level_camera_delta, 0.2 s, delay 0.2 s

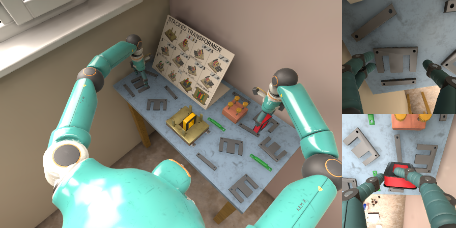R 334 775 463, 0 100 -1, 69 0 73, 39, tips 0 -35 145, 12 -1 144, -12 42 147. L -204 865 789, -1 100 0, 46 0 -89, 90, tips 0 54 145, 12 -53 147, -12 -53 147. Base. Camera 916, -5 84 54, 100 6 0

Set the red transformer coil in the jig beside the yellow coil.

R405479519500497500485t500519495i500497498m500477496 L500500500500500500501t500501500i500500500m500500500 B500500500
